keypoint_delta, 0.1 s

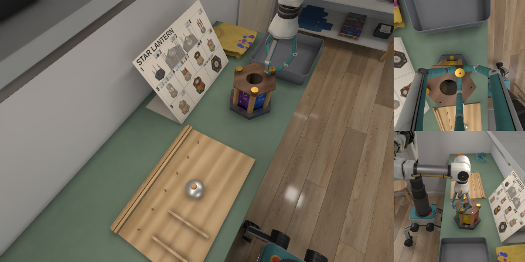R 229 552 592, 0 100 -1, 34 -1 -94, 19, tips 0 -15 199, 15 9 199, -14 8 199. Base. Camera 706, -7 85 52, 100 8 0

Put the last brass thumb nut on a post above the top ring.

R501500500521499487480499514t500509497i487493496m513493495
